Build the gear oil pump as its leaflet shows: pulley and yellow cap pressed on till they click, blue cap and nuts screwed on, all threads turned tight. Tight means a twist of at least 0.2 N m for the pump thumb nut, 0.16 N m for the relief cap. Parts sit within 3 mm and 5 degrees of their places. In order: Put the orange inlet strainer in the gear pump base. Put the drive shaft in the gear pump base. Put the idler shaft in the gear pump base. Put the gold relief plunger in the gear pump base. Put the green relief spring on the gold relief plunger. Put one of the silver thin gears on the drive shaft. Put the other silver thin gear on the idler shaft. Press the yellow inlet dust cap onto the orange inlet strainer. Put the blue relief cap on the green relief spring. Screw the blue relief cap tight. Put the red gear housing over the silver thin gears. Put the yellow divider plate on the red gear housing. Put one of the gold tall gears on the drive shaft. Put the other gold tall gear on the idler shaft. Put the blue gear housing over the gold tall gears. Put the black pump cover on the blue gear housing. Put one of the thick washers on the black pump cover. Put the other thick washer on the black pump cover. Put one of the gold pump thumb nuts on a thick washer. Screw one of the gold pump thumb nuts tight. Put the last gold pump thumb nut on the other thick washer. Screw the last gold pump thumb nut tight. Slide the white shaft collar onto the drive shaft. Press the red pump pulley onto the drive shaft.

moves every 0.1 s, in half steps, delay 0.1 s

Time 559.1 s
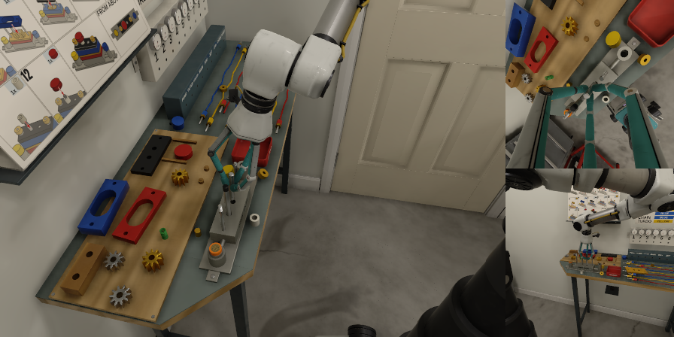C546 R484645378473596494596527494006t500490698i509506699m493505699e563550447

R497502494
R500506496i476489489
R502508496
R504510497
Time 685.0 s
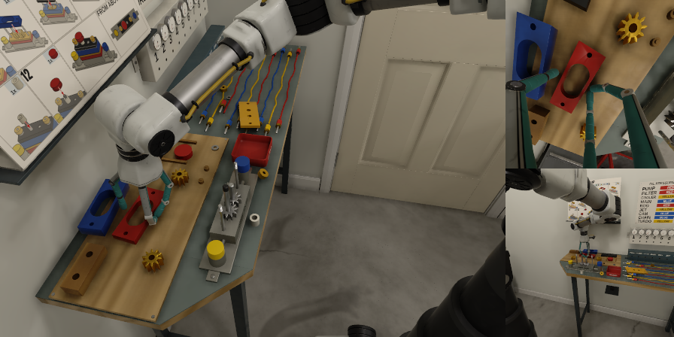C546 R439664372493600502594508468047t500424699i506503700m494504700e522564411

R496502500
Rm500499500
Ri499499500m500498500
Ri499498500
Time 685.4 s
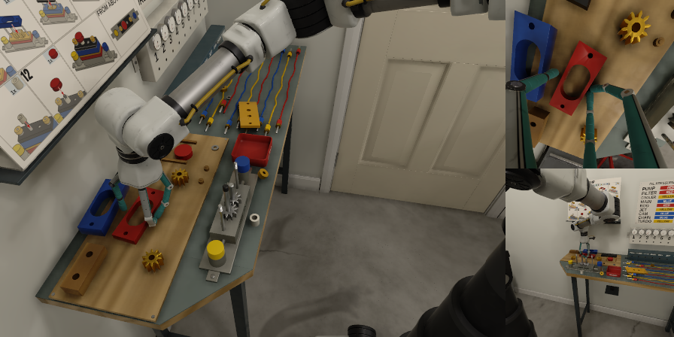C546 R438665372493600502594508468047t500424699i506504700m494504700e522564410

Rm501497499
Ri499498499
Rt500513500m502499499
Rt500524501i499500499m501501500
Rt500523500i500501500m501502500
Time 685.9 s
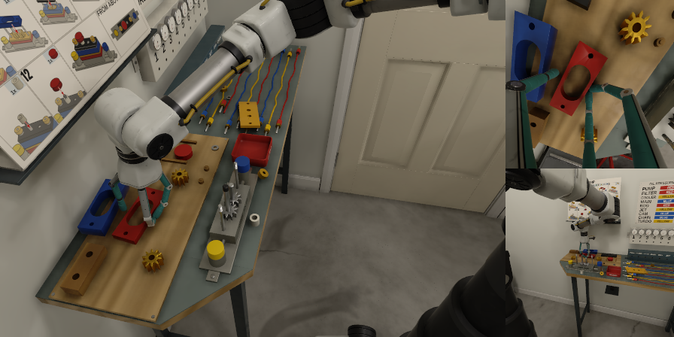C546 R438665372493600502594508468040t500432700i505502699m494502699e522564410

Rt500521499i500501500m501503501
Rt500526498i500499501m501501501
Rt500529498i499496501m500498501
Rt500529497i499490500m500492500
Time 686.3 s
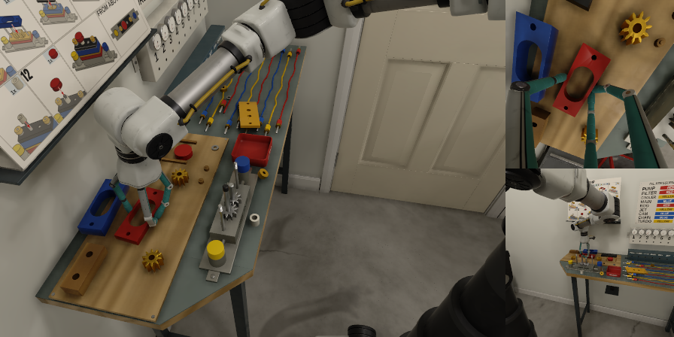C546 R438665372493600502594508468038t500445699i506509700m495509700e522564410

Rt500529497i498483498m499485499
Rt500529496i498477495m499478496
Ri495475493m502476494
hold
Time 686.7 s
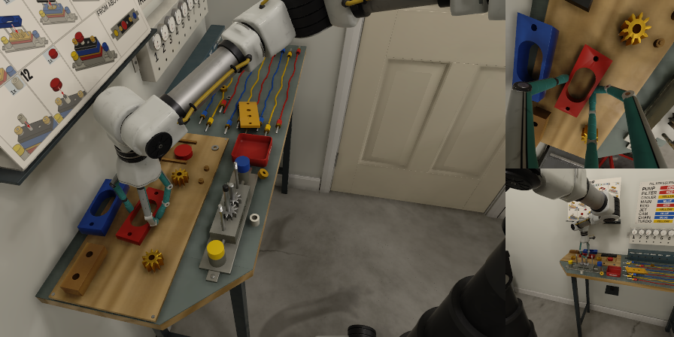C546 R438665372493600502594508468037t500447699i506509701m494509701e522564410

hold
hold
R505484498
R513466498
R530440498501498503500
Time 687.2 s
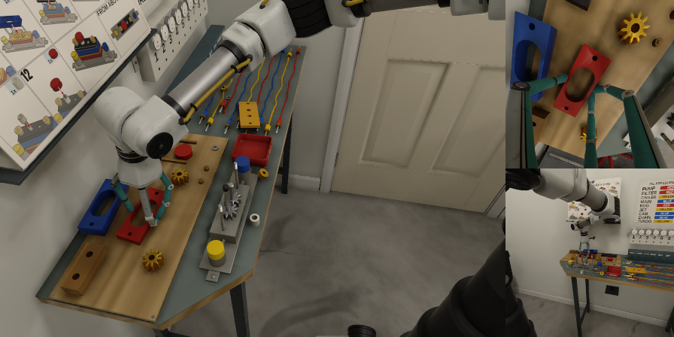C546 R439663372493600502595507468036t500445699i505507700m494507700e523563411

R548420496
R564406496501496503500
R571402495500496500500e541448563
R577406497500496500500
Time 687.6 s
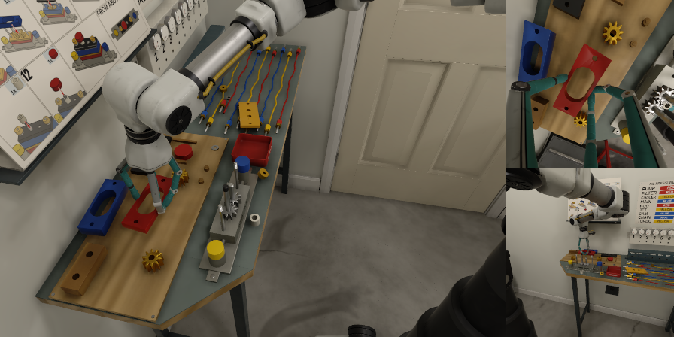C546 R448649372491600503595509470036t500445699i505507700m494507700e528556421

R583412498501496498500
R591420497499494497500
R595428497499494497500
R601440498499494497500
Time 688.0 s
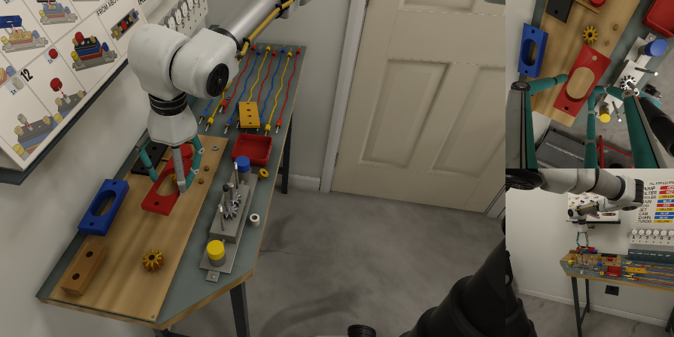C546 R463636372492600502596509473036t500445699i505507700m494507700e537549431

R608454498501494498500
R608472498501494498500
R605486496500494500500
R584504496
